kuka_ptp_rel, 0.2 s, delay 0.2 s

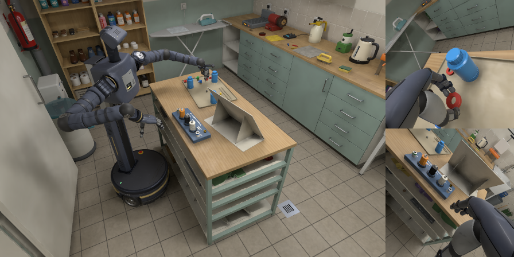R joints 128 89 -117 111 115 -68 -36, 432 -362 1093, 0 0 -100, 56 83 0, 96, tips 15 -12 123, 21 106 124, 4 106 125, -13 107 122, -28 104 102. L joints 45 71 -53 79 41 -84 96, 492 637 912, 1 0 -100, -4 -100 0, 29, tips 15 -24 125, 23 -68 125, 6 -68 125, -10 -40 62, -21 -39 56. Torso joints 730. Base. Camera 994 -1260 1930, -26 73 -63, 96 29 -5

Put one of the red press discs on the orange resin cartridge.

R: PTP_REL {A1 0.05, A2 0.15, A3 0.05, A4 0.10, A5 -0.03, A6 -0.08, A7 0.00}
L: PTP_REL {A1 -1.38, A2 1.77, A3 0.08, A4 9.81, A5 -0.47, A6 -0.45, A7 0.43}
L: GRIP(14.1)
L: SET_ring({ring_x 0.1, ring_y -0.4, ring_z -1.5})
L: SET_little({little_x -0.3, little_y 0.1, little_z -1.3})
